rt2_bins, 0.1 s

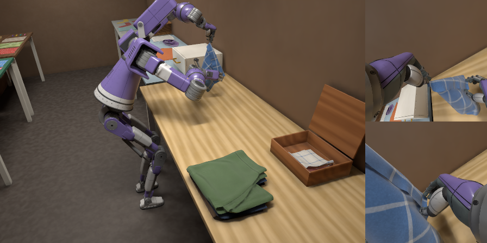R 559 -16 139, 55 67 -49, 77 -64 0, 34, tips 14 22 124, 21 72 125, 4 72 126, -13 72 121. L 529 21 368, 9 30 -95, -97 -21 -15, 0, tips 12 -47 123, 21 -51 126, 3 -50 125, -13 -46 122. Base. Camera -161 -1705 820, 23 84 -49, 95 -29 -5

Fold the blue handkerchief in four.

0 128 129 128 129 127 122 164 128 128 128 128 128 128 128 128 128 128 128 128 128 128 128 128 128 128 255 128 128 128 128 128 128 128 128 128 128 128 128 128 128 128
